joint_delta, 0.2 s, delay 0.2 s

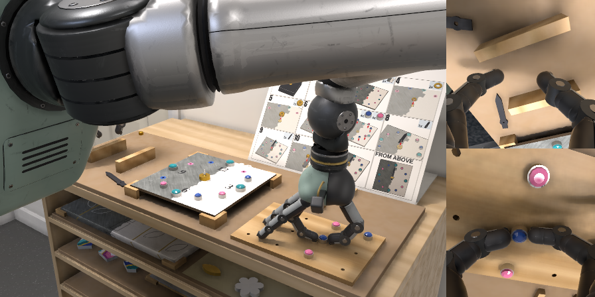R joints 104 59 -120 118 -71 -2 38, 439 -307 20, 0 0 -100, -33 94 0, 15, tips 0 -18 129, 23 103 129, 0 15 130, -23 102 129. L joints 119 51 -128 110 -70 12 -60, 494 312 92, 0 0 -100, 91 -42 0, 33, tips 0 26 145, 23 -101 131, 0 -25 147, -23 -102 129. Torso joints 706. Base. Camera -210 -577 465, 75 56 -36, 59 -80 -1

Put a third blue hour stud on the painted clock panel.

R499500499500501499495485t500503498i500496504m500493497r500496504 L500500500500500500500499t500500500i500497497m500500500r500499500 B500500500
